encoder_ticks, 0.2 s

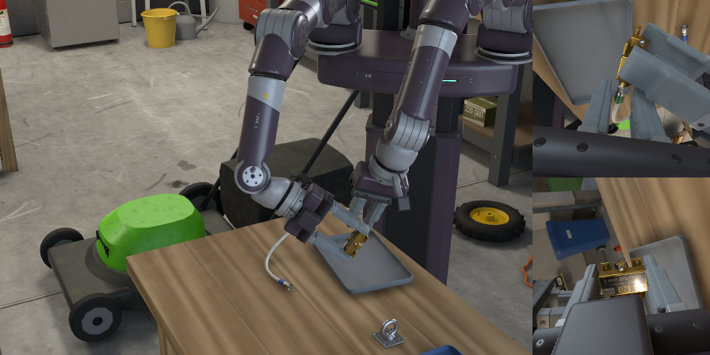R joints 9 81 5 67 -114 -66 110, 523 -73 105, -2 85 -53, 17 -52 -84, 54. L joints -21 64 8 75 -143 -41 7, 473 -68 123, -17 -35 -92, 30 -91 30, 25. Torso joints 846. Camera 1724 67 818, -87 -22 -43, -24 97 -2
2149,2966,2109,2811,750,1297,3299,54,1804,2774,2135,2906,419,1583,2133,25,846

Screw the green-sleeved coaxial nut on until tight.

2149,2966,2109,2811,749,1296,3299,44,1806,2772,2138,2908,432,1583,2118,25,846
